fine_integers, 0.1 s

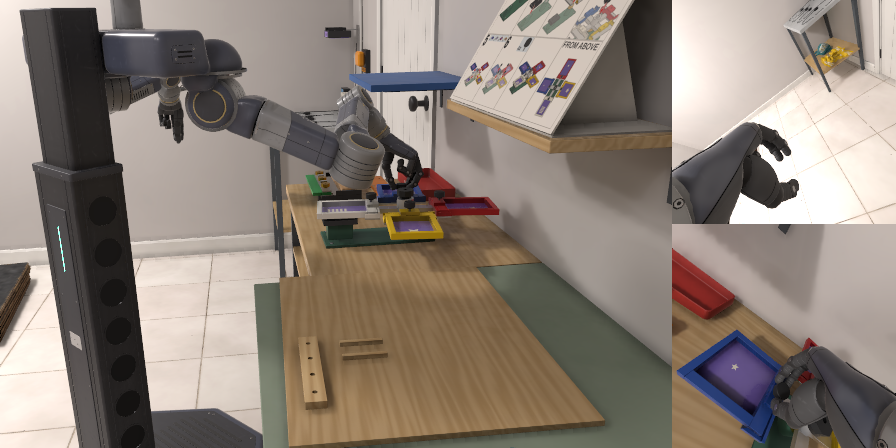R 554 -316 108, 1 0 -100, 74 -67 0, 21, tips 16 29 124, 25 64 125, 6 66 125, -10 41 56, -22 42 51. L 467 493 154, -1 0 -100, -58 -82 1, 34, tips 15 -22 124, 24 -71 125, 6 -71 125, -10 -41 66, -21 -39 60. Base. Camera -731 -1259 517, 71 64 -31, 67 -75 -2
55410,-31608,10787,28687,12773,142,2089,1581,2915,12391,2459,6396,12511,565,6612,12524,-963,4116,5624,-2173,4180,5065,46735,49296,15400,29896,-9474,-98,3399,1523,-2218,12439,2404,-7107,12501,632,-7127,12511,-959,-4062,6637,-2136,-3878,5965,0,0,0

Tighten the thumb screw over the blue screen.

55229,-31723,10747,26407,17149,-33,2653,1533,2687,12390,2459,6696,12511,565,7012,12524,-956,4080,5628,-2140,4180,5055,46698,49281,15423,29893,-9472,-93,3417,1462,-2161,12442,2401,-7114,12498,583,-7097,12503,-962,-4065,6585,-2117,-3873,5969,5,-1,2
